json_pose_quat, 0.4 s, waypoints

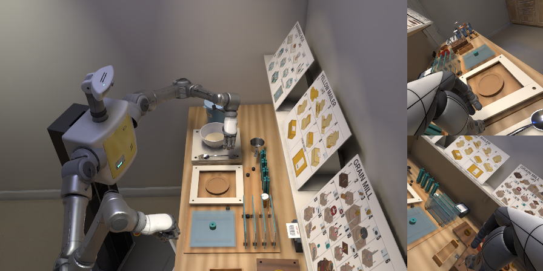R 525 -380 353, 13 10 -99, 81 57 17, 6, tips 16 35 134, 17 67 135, 7 47 80, -11 44 71. L 485 368 139, -11 -6 -99, -37 93 -1, 17, tips 16 -34 134, 24 -67 135, 6 -68 135, -11 -69 131. Base. Camera 967 -1066 1432, -30 72 -63, 94 34 -6
{"right": {"position": [0.525, -0.380, 0.353], "rotation": [0.037, 0.460, 0.884, 0.074], "gripper": 0.006, "thumb": [0.016, 0.035, 0.134], "index": [0.017, 0.067, 0.135], "middle": [0.007, 0.047, 0.080], "ring": [-0.011, 0.044, 0.071]}, "left": {"position": [0.485, 0.368, 0.139], "rotation": [0.058, 0.189, -0.980, 0.017], "gripper": 0.017, "thumb": [0.016, -0.034, 0.134], "index": [0.024, -0.067, 0.135], "middle": [0.006, -0.068, 0.135], "ring": [-0.011, -0.069, 0.131]}, "base": [0.000, 0.000, 0.000]}

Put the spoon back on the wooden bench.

{"right": {"index": [0.016, 0.066, 0.135]}, "left": {"position": [0.479, 0.394, 0.093], "rotation": [0.060, 0.164, -0.985, 0.009], "gripper": 0.018, "thumb": [0.015, -0.033, 0.134], "index": [0.024, -0.068, 0.135], "ring": [-0.011, -0.068, 0.131]}}
